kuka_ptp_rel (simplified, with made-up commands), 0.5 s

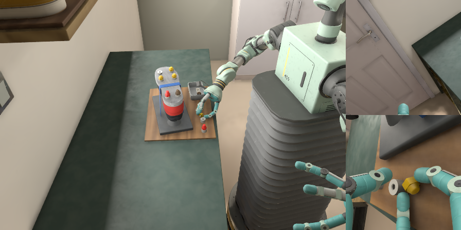R joints -19 57 -14 131 -149 31 -2, 389 -226 33, 69 54 -49, -38 -30 -87, 33, tips 0 -24 147, 21 12 147, -21 12 147. L joints -4 45 68 120 -103 95 -141, 359 477 370, 89 -45 -7, -45 -89 -2, 142, tips 0 82 147, 71 -41 147, -71 -41 147. Torso joints 404. Base. Camera 679 778 927, -11 -75 -65, -98 20 -6

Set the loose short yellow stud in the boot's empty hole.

R: PTP_REL {A1 0.13, A2 -0.06, A3 -0.11, A4 -0.10, A5 0.02, A6 0.01, A7 -0.07}
R: GRIP(22.1)
R: SET_thumb({thumb_x 0.0, thumb_y 4.7, thumb_z -0.1})
R: SET_index({index_x -4.7, index_y -2.9, index_z 0.1})
R: SET_middle({middle_x 4.3, middle_y -1.9, middle_z 0.3})
